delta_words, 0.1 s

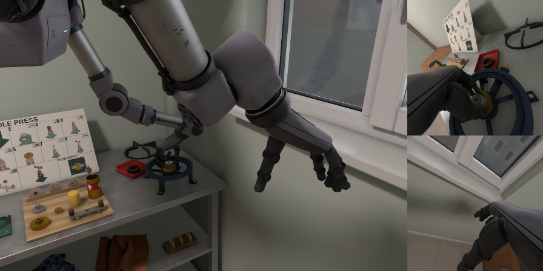R 146 262 446, 0 100 0, 98 0 21, 96, tips 15 -12 123, 26 105 124, 5 106 125, -16 106 122, -40 102 103. L -155 586 1170, 0 100 0, 100 0 1, 34, tips 15 -22 125, 23 -71 126, 5 -71 125, -11 -40 66, -27 -38 60. Base. Camera 674, 0 37 93, 100 1 0

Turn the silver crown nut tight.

R right 0 L right 0 tipaway 0 close 23t500490500i499507500m500509500r500500500l500500500 B500500500
